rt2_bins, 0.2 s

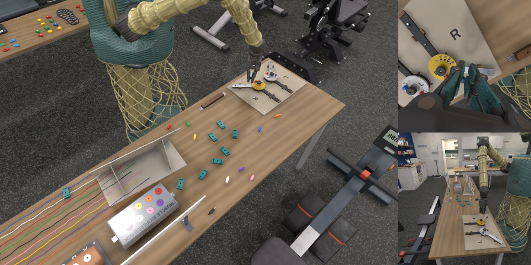R 700 -24 110, 0 0 -100, -99 -13 0, 10. Base. Camera 769 -1349 1232, -17 59 -79, 96 29 0

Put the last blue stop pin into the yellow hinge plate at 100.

0 136 127 128 128 128 128 254 128 128 128
